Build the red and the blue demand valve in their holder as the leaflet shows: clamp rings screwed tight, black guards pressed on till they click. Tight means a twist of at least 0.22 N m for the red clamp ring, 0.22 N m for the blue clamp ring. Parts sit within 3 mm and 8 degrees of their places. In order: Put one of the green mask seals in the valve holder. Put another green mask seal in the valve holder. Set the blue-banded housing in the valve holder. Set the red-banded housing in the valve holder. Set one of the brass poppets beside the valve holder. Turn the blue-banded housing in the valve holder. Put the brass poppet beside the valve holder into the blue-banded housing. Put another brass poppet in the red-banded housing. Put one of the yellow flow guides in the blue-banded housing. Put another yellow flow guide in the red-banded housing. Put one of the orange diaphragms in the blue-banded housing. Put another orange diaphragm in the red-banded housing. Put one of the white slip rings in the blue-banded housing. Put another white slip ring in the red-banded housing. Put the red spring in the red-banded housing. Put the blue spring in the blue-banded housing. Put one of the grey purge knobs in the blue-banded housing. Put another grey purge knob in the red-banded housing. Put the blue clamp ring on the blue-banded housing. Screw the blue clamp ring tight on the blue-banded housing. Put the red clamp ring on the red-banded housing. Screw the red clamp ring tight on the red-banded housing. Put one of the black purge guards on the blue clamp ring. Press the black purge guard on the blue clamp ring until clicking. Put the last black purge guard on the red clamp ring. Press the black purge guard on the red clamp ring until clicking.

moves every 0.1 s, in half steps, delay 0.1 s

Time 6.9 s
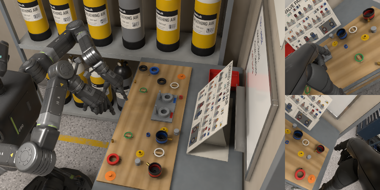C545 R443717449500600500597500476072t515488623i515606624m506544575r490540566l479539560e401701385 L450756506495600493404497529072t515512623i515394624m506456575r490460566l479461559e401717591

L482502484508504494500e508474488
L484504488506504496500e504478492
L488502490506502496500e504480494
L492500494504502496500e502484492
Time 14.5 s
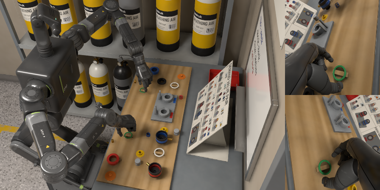C545 R463794484500600500582500557036t515512624i515582626m506544574r490540566l479539560e402742403 L483796564500600500457500590036t515488624i515418625m506456574r490459566l479461560e440722651

L500510500
L498510500
L498510500
L500510500
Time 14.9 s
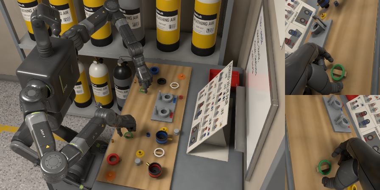C545 R463794484500600500582500557036t515512624i515582626m506544574r490540566l479539560e402742403 L483799564500600500457500590036t515488624i515418625m506456574r490459566l479461560e440723651

L500510498
L500510498
L498510500
L498508500
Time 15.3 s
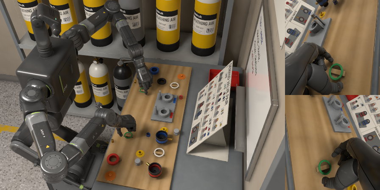C545 R463794484500600500582500557036t515512624i515582626m506544574r490540566l479539560e402742403 L483801564500600500457500590036t515488624i515418625m506456574r490459566l479461560e441723651

L498504500
L498502498
L498498500
hold
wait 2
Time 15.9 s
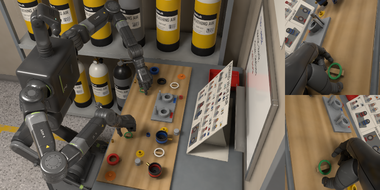C545 R463794484500600500582500557036t515512624i515582626m506544574r490540566l479539560e402742403 L483802564500600500457500590036t515488624i515418625m506456574r490459566l479461560e441724651

hold
hold
L500496498
Li501500500
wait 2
Li499500500
Lt500497500i499503500
Lt500492500i499508500
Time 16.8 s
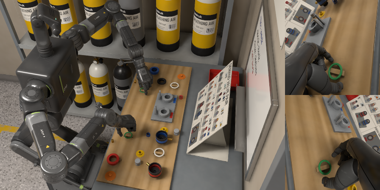C545 R463794484500600500582500557036t515512624i515582626m506544574r490540566l479539560e402742403 L483801564500600500457500590036t515488624i515418625m506456574r490459566l479461560e441724651

Lt500499500i500502500
Lt500498500i500502500m500500499r500500499l500500499
Lt500499500i500503500m500500501r500501500l501500500
Lt500496500i500506500m500500501
Lt500495500i500506500r500500501
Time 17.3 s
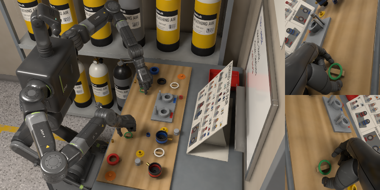C545 R463794484500600500582500557036t515512624i515582626m506544574r490540566l479539560e402742403 L483801564500600500457500590029t515484625i515424626m506456574r490460566l479461559e441724651

Lt500495500
Lt500499500
Li500503499m500500499r500500499l500500499
L498496500t500498499i500504499m500500498r500500498
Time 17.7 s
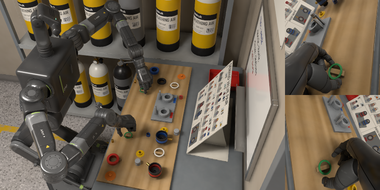C545 R463794484500600500582500557036t515512624i515582626m506544574r490540566l479539560e402742403 L483801564500600500457500590023t515480625i515428626m506457575r490460566l479461560e441724651

L498490500l500500498
L500478500
L504462496m500500499
L510446492t500499500
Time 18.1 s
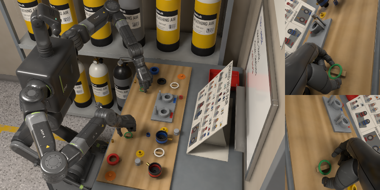C545 R463794484500600500582500557036t515512624i515582626m506544574r490540566l479539560e402742403 L483799564500600500457500590020t515479624i515431625m506457573r490460564l479461558e441723651

L529436479502498500500
L551432465500496500500
L571442452500496500500
L583458446e566470440
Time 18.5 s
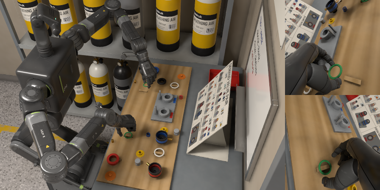C545 R463794484500600500582500557036t515512624i515582626m506544574r490540566l479539560e402742403 L491787559500600500455500589020t515479624i515431625m506457572r490460564l479461558e443720649

L587474442502496500500e568472428
L587486442
L577500448500496500500
L565510458
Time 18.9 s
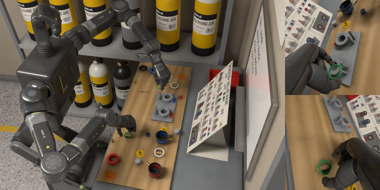C545 R463794484500600500582500557036t515512624i515582626m506544574r490540566l479539560e402742403 L508782548499600501454499589020t515479624i515431625m506457572r490460564l479461558e456715635

L543518473
L522518485
L508512494
L500504500500498498500
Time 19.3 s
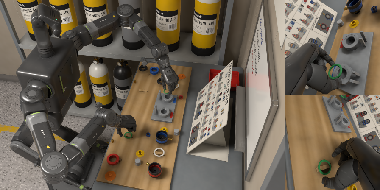C545 R463794484500600500582500557036t515512624i515582626m506544574r490540566l479539560e402742403 L516786543499600500453499588020t515479624i515431625m506457572r490460564l479461558e463718626

L498498500
hold
hold
hold
hold
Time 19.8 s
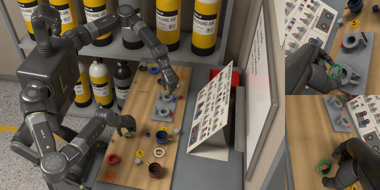C545 R463794484500600500582500557036t515512624i515582626m506544574r490540566l479539560e402742403 L517786543500600501452499588020t515479624i515431625m506457572r490460564l479461558e463718626

L498498502
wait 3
R500504500 L500502500
R502510502 L500506498
R502520502 L500510498
R502522502 L498514498
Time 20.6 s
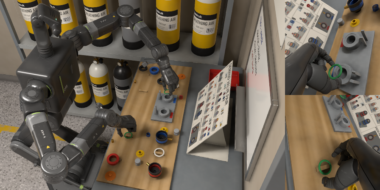C545 R463795484500600500582500557036t515512624i515582626m506544574r490540566l479539560e402743403 L517787543500600501452499588020t515479624i515431625m506457572r490460564l479461558e463718626

R500522500 L498516498e502502496
R498520500 L498516500e502502496
R498516500 L498512500e502502496
R498510500 L498510500
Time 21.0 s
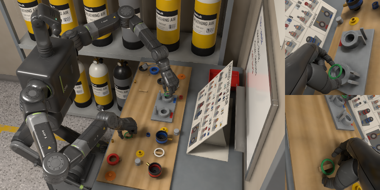C545 R464800484499600500582501557036t515512624i515582626m506544574r490540566l479539560e402745404 L517790542500600501452499588020t515479624i515431625m506457572r490460564l479461558e464719625

R498504500 L498506500
L498504502
hold
L498500500
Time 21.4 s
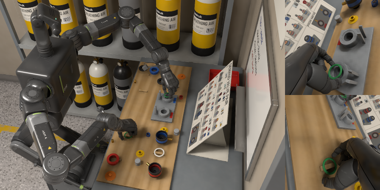C545 R464801484500600500582500557036t515512624i515582626m506544574r490540566l479539560e402746404 L517792542500600501452499588020t515479624i515431625m506457572r490460564l479461558e464720625

hold
L498498500
hold
Rt500507500i500494500
Ri500489500 Lt501500500i500501500
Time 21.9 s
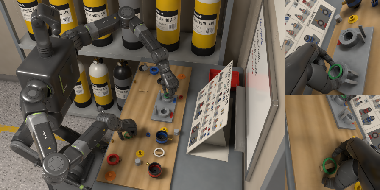C545 R464801484500600500582500557035t515512624i515581626m506544574r490540566l479539560e402746404 L517792542500600501452499588020t515479624i515431625m506457572r490460564l479461558e464720625

Ri500493500 Lt500501500i500499500
Rt500504500i500494500 Lt500502500i500498500
Rt500504500i500497500 Lt500503500i500497500
Rt500499500i500498500 Lt500503500i500497500
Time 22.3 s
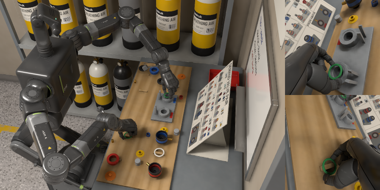C545 R464801484500600500582500557024t515519625i515572626m506544574r490540566l479539560e402746404 L517792542500600501452499588022t515480624i515430625m506457572r490460564l479461558e464720625

Rt500500499i500498499m500500499r500500499l500500499 Lt500505500i500492500m500500501r500500501l500500501
Rt500502499i500496499
Rm500500498r500500498l500500498 Lm500500502l500500501
Ll500500501
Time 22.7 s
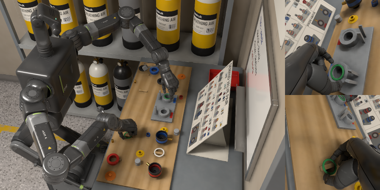C545 R464801484500600500582500557022t515520624i515570625m506544573r490540565l478539559e402746404 L517792543500600501452499588031t515485624i515422625m506457573r491460565l479461559e464720625

R498494500t500502500 L498494500
R498486500 L498486500r500500501
R502470504 L502470502500498500500
R510452508 L506452504500494500500
R527442521 L520434512500492500500
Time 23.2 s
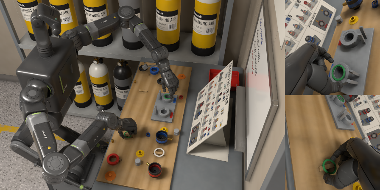C545 R464799484500600500582501557021t515521624i515569625m506544572r490540564l478539558e402745404 L517790543500600501452499588032t515486624i515421625m506457574r491460566l479461560e464719625

R551440535 L537424523500490500500e494472504
R573448550 L559424533500486500500e498474496
R585458560 L573434540500486500500e502482490
R588470564 L581442544500486500500
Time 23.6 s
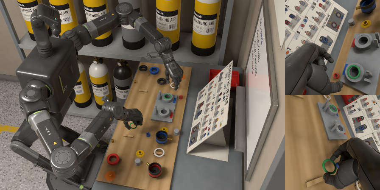C545 R473788490499600500582501557020t515521624i515569625m506544572r490540564l478539558e413741409 L524776547500600500445499584032t515486624i515421625m506457574r491460566l479461560e463714626

R588480564e580488572 L585454548500486500500
R590484562 L583464546500486498500
R592490564 L575476542500488498500
R587500560 L557490533502492498500
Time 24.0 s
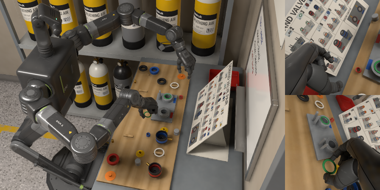C545 R492783503499600500582501557020t515521624i515569625m506544572r490540564l478539558e429739423 L542767556499600500438500578032t515486624i515421625m506457574r491460566l479461560e465713621

R575504552 L535502521500494500500
R555508537 L518506508
R535512523
R518510510 L498498498
